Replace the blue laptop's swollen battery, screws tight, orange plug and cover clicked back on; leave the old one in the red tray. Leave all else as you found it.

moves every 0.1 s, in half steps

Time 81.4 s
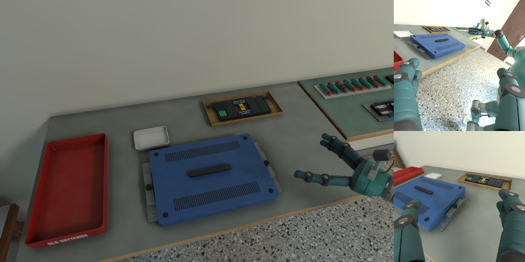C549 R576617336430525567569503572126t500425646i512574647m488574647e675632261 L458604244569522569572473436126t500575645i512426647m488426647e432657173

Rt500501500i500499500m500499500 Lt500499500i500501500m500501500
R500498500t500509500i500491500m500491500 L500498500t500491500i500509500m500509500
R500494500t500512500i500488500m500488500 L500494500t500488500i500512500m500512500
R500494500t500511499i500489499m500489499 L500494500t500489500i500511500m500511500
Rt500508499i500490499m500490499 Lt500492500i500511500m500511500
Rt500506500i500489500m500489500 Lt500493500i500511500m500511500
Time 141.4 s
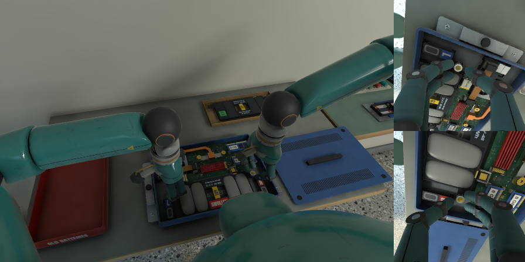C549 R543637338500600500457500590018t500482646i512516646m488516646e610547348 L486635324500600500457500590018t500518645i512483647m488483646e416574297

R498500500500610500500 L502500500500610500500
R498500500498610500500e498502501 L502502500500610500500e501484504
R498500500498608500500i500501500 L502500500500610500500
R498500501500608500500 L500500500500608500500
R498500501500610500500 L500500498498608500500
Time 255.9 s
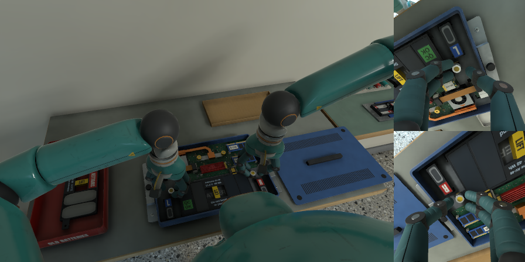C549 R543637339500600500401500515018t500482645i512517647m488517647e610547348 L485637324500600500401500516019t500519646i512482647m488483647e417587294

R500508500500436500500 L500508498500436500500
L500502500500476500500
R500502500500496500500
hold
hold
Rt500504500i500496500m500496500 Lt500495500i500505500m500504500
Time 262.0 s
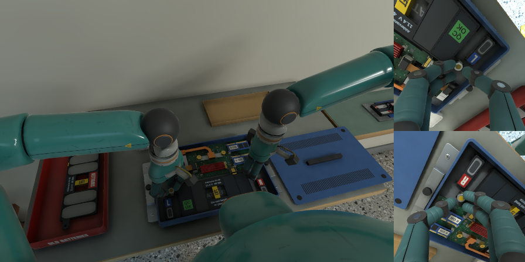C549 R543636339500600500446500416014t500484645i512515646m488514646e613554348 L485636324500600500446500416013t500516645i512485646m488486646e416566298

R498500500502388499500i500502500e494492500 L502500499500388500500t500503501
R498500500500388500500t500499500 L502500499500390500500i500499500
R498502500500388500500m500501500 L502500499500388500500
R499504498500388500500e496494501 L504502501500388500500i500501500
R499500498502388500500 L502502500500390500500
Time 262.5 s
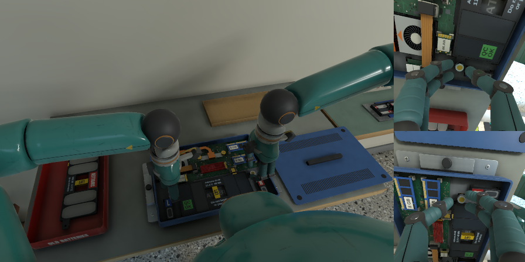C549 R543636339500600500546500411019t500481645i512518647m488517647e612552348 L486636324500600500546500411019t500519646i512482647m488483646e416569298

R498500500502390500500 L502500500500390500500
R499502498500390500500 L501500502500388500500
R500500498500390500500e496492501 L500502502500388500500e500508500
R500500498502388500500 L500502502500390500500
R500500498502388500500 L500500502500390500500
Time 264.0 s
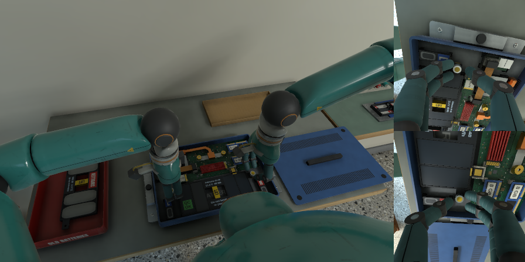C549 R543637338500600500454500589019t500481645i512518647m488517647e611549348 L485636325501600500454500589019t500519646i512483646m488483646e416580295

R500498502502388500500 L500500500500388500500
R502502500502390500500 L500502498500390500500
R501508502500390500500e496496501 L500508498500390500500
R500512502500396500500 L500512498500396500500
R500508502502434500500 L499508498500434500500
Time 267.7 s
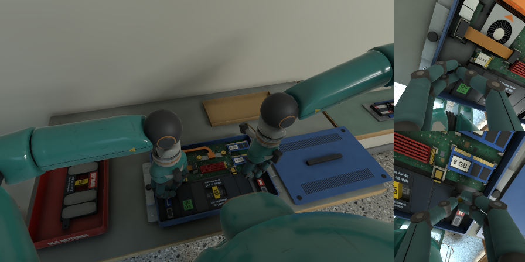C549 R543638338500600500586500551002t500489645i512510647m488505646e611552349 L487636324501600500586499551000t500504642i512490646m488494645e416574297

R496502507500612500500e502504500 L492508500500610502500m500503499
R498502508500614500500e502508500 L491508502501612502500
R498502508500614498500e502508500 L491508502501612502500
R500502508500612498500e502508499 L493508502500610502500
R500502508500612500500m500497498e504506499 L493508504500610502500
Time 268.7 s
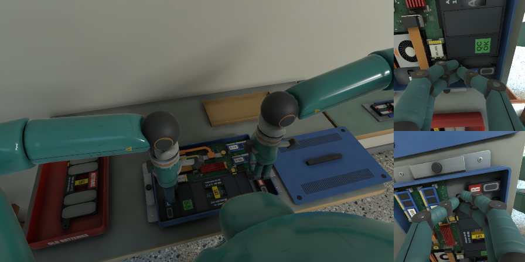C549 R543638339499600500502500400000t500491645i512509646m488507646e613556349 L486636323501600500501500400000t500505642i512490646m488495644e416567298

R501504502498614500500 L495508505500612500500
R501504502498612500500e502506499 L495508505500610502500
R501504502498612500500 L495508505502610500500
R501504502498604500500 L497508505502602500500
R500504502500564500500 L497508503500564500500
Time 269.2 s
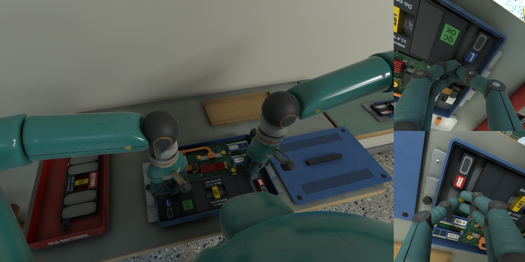C549 R543638339500600500415500447000t500491645i512509646m488506646e614558348 L485636324500600500415500447000t500504642i512490646m488495645e416565298

R500504502500524498500 L497508503500524500500
hold
hold
R499502504 Lt500495499m500502499
R499500504500492500500t500501500i500499500m500499500 L498506501500490500500t500499500i500503499m500499500
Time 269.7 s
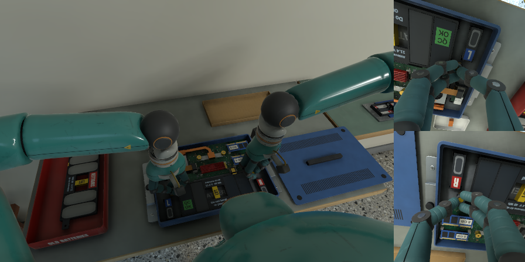C549 R543638339500600500410501456000t500491645i512509646m488506646e614558348 L485636324501600500410501457000t500504642i512490646m488494645e416564298

R499496504500454500500t500499500i500501500m500501500 L498500501500452500500t500508502i500497500m500493501e502496500
R499492504502412500500t500498500i500502500m500503500 L500496502500410500500t500514503i500493501m500489502
R497494503502392500500t500496500i500503500m500504500e498486500 L500496502500392502500t500515503i500493501m500489502
R498498501500390500500t500495500i500504499m500505500 L502498499500388500500
R498500500500388500500t500493500i500507499m500509500 L502500499500388500500
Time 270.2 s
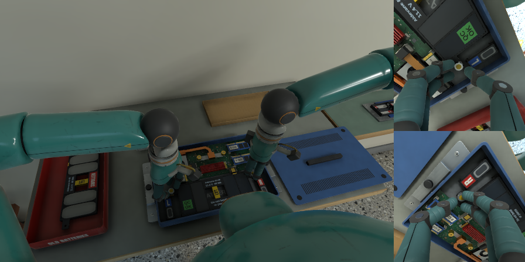C549 R543636339500600500464500407007t500487645i512513646m488510646e614556348 L485636324501600500465500406017t500518645i512483647m488483646e416565298

R499502498500388500500i500505500e496492501 L502502499500388500500t500501500m500499500
R498502500502388500500 L502500500500390500500
R498500500502388500500t500498501 L502500500500390500500
R499502498500388500500 L502502500500388500500
R499502498500390500500e494490500 L502502500500388500500e501506502
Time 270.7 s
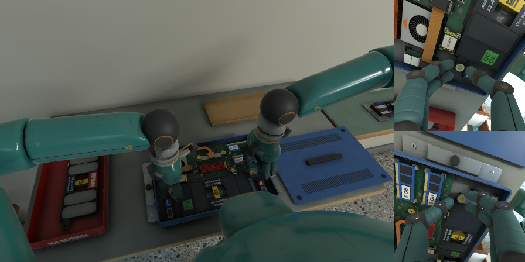C549 R542636339500600500564500423019t500482646i512518646m488517646e613555349 L486636324501600500563500423019t500519645i512483647m488483647e416569297

R500500500502390500500 L502502500500388500500
R500500500502388500500 L501500502500390500500
R499502498500388500500 L501500502500390500500
R499502496500390500500e496492501 L500500502500388500500
R500500498502390500500 L500502502500388500500
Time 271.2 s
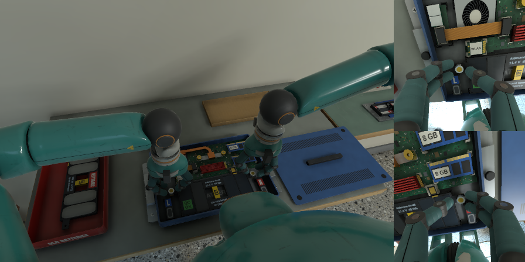C549 R542636339500600500599500516019t500481646i512518646m488517646e612552349 L486636324500600500599500516019t500519645i512483647m488483647e416571297

R502500499502388500500 L500502502500388500500
R502500499502388500500 L500500502500388500500e500508498
R502500499500390500500 L498500501500390500500
R500500500500388500500e496492499 L498500500500390500500
R500502500502388500500 L498502500498390500500
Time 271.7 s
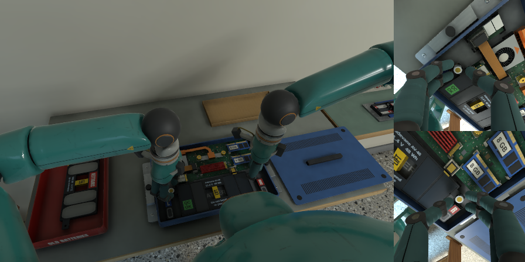C549 R543636338500600500535500594019t500481646i512518646m488517646e611551348 L486636325500600500536500593019t500519645i512483647m488483647e416575297

R502500500502388500500 L498500500500388500500
R504502499500390500500 L500502500500388500500
R502500500500390500500e498492500 L500500500500388500500
R502500500502388500500 L498500500500388500500e499508498
R500500502502388500500 L497500497500388500500
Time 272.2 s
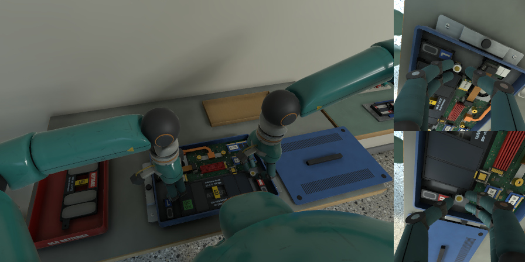C549 R543636338500600500436500577019t500481646i512518646m488517646e612549348 L485636324500600500436500577019t500519645i512483647m488483647e416578296

R502502500500390500500 L498502500500390500500
R501508502500388500500e496498501 L500508500500388500500
R500512502502396500500e494498500 L500514498500396500500
R498508500502436500500 L500510498500436500500
R500504500500476500500
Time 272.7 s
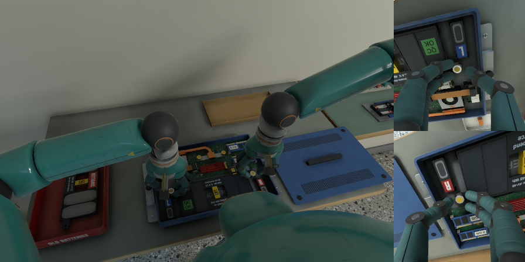C549 R543638339500600501400500498019t500481646i512518646m488517646e611549348 L485637324500600500400500498019t500519645i512483647m488483646e416583294

hold
hold
Lm500499501
hold
Rt500505499i500496500m500497500 Lt500496500i500504500m500502501
Rt500506499m500496500 Li500505500m500504501
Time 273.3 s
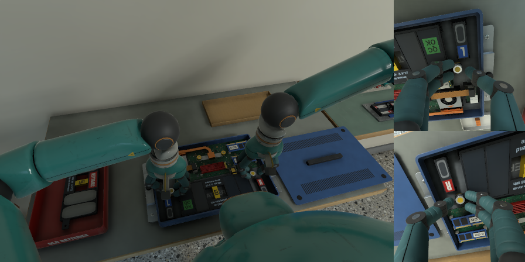C549 R543638339500600500400500497015t500484645i512516646m488516646e611550348 L485637324501600500400501497016t500517645i512484647m488484646e416583294

Rt500505500i500495500 Lt500496500i500505500
Rt500504500i500495500m500496500 Lt500496500i500506500m500505500
Rt500499500i500495500m500496500 Lt500496500i500506499m500505500
Ri500501500m500496500 Lt500496500i500502499m500505500
Ri500501500m500496501 Lt500501500m500505500
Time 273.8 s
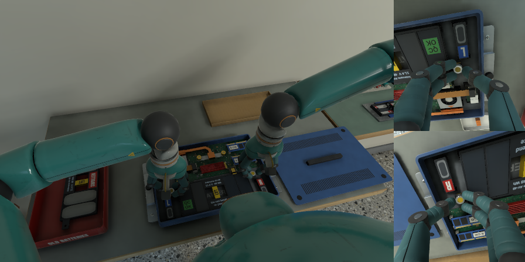C549 R543638339500600500400500497010t500485645i512513647m488510646e611550348 L485637324501600500400501497008t500513646i512487647m488489647e416583294

Rm500496500 Lt500501500m500505500
Rm500495500 Lm500505500
Rt500503499i500497499m500498499 Lm500505500
Rt500507497i500493497m500495497 Lt500496499i500504499m500502499
R500500500t500507497 Lt500491496i500508497m500506497
Rt500508497i500493498m500495498 Lt500486494i500512495m500509495
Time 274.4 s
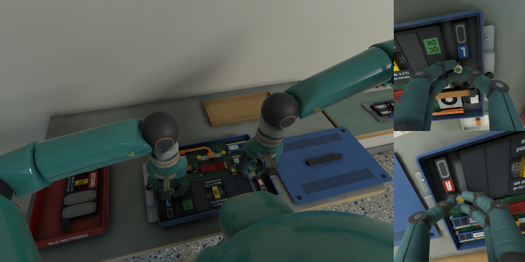C549 R543638339500600500400500497004t500487644i512512646m488505645e611550348 L485637324501600500400501497005t500512645i512487647m488492646e416583294

Ri500493498 Lm500510496
Li500512495
Rt500507497i500493497 L498502501m500509496
Rt500505499i500494498m500499500
Rt500503499i500496498m500501500
R500500500500504500500 L498502501500504500500
R500502500500526500500 L498502501500526500500
R498502500500548500500 L498502501500548500500
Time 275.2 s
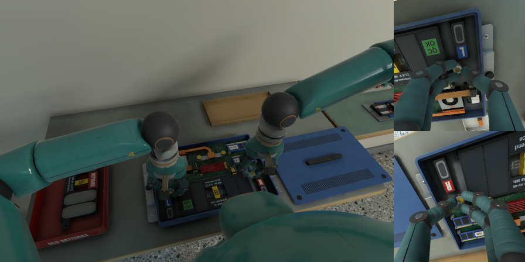C549 R543638339500600500400500505003t500488644i512511646m488505645e611550348 L485637324501600500400501504003t500511644i512488647m488493646e416583294

R498500500500558500500 L500502502500560502500
R498500500500560500500i500496499 L500502502500562502500
R498502500498562500500 L498502501500562500500
R498502500498562500500e498500501 L498502501500560500500
R498500500500560500500m500500501 L498502500500560500500
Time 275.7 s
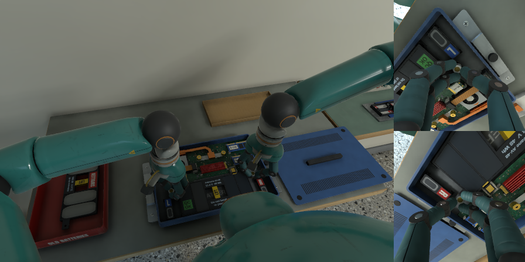C549 R543638338500600500418500558003t500488645i512511646m488505645e611551349 L486637325500600500418500558001t500509644i512486647m488497644e416581295

R498500500500560500500 L497502497500562500500m500503499
R498502500500562500500i500497499 L495504497500562502500t500492497m500503499
R498502501500556500500m500498499 L493504496498558501500t500496499i500514495m500502500
R498502501500534500500 L489506495497536503500t500496499i500513496m500501500
Lt500495498i500514495m500502499
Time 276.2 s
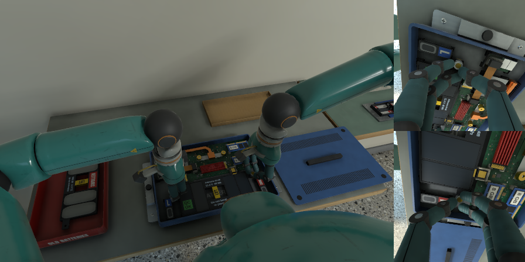C549 R543638338500600500455500589002t500488644i512509645m488505646e612552349 L488637325502600501455500589000t500507643i512484648m488498644e416579296

R498502501500502498500 L483506496t500494497i500515495m500503499
Lt500493496i500516494m500504498
R496502501500500500500 L483506496499502504500
Lt500492497i500517494m500505498
R498500500 L496500501500500500500
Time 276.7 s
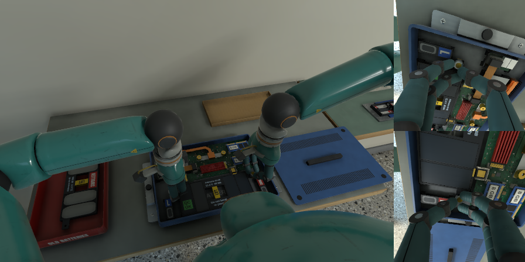C549 R543638338500600500456500590002t500488644i512509645m488504645e612552349 L488637325502600501456500590000t500505642i512484648m488498644e416579296

Lt500493497
hold
L498502501t500492496
hold
R500500500500500500500 L500500500500500500500
hold
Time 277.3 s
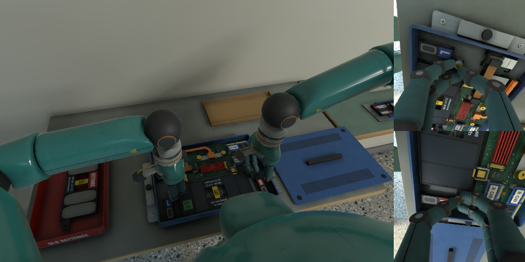C549 R543638338500600500456500590000t500489644i512509645m488504645e612552348 L488637325502600501456500590000t500505643i512486648m488498644e417579296

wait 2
R500500500t500503499i500498499m500499499
Rt500504499i500497499m500498499
Rm500497499 Lm500504498
Rt500504499i500496499 Lt500492496m500505498
Rt500504498i500495498 Lt500494496i500512495m500504498
Rt500501499i500498499m500501500 Lt500498498i500505498m500501499
Rt500495501i500503500m500508501 Lt500501500i500499500m500499500
Rt500489503i500508501m500513502 Lt500503500i500498500m500497500
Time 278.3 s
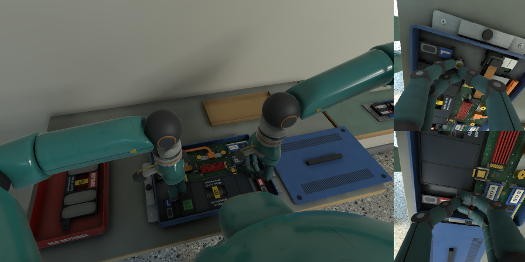C549 R543637338500600500456499590000t500493643i512509645m488505645e612551348 L488637325502600501456500590000t500506643i512486648m488498644e417579296

Rt500488503i500509501m500513502 Lt500504501i500497500m500496501
Rt500491502 L500500500t500505500i500496499m500495500
Rt500496501 Lt500509501i500495499m500489501
Rt500499500 Lt500507502i500496499m500490502
Lt500506502i500500499m500492502
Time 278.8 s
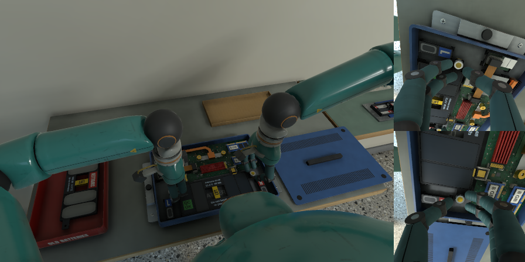C549 R543638338500600500456500590020t500481646i512517646m488517647e612551348 L488636325502600501456500590014t500515644i512480647m488488645e417579297

Lm500495501
Li500502500
R498490501 L492492498499500504500
R498478501 L484480498
R498480501 L486482499500500502500t500501500i500501500
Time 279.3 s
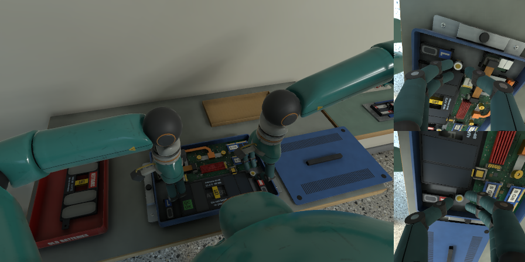C549 R543635338500600500456500590019t500481645i512518646m488517647e612550348 L486634325501600501456500590018t500518645i512482647m488483646e416577296

hold
hold
hold
hold
hold
R500502500500492500500 L500500500500494500500
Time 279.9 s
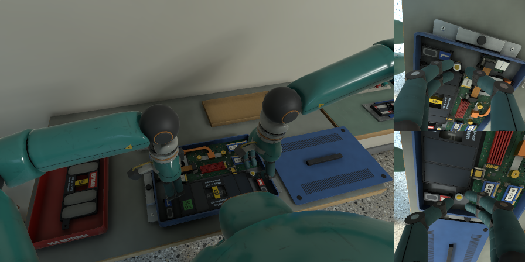C549 R543634338500600500456500590019t500481645i512518646m488517647e612550348 L485634325500600500456500590019t500519645i512482647m488483646e415577296

R500504500500482500500 L500502500500484500500
R502506499500474500500 L502506499500474500500
R502506499500468500500 L502506499500468500500
R502508499500466500500 L502506500500466500500
R500508498500466500500 L500506500500466500500
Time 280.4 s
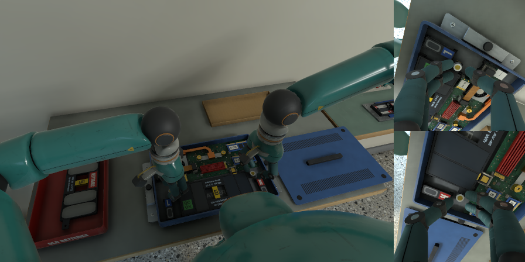C549 R543636338500600500433500574019t500481645i512518646m488517647e612551348 L486635324500600500433500575019t500519645i512482647m488483646e416578296

R500508498500472500500 L500506500500472500500
R500508500500482500500 L500506500500482500500
R500508500500490500500 L500508498500490500500
R500510500 L500510498
R500510500 L500510500
